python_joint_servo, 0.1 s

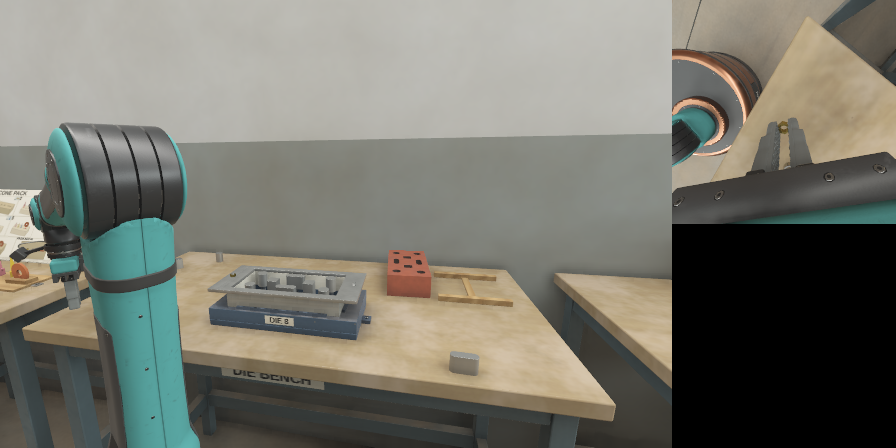R joints -63 -11 117 0 75 104, 272 419 57, 0 0 -100, 65 76 0, 12. Camera -264 -402 408, 94 27 -21, 28 -96 -1
arm.servo_j([-1.103, -0.199, 2.034, 0.002, 1.307, 1.810])
arm.gripper.move(0.012)

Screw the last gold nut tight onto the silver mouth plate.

arm.servo_j([-1.060, -0.246, 1.970, 0.002, 1.421, 1.634])
arm.gripper.move(0.000)
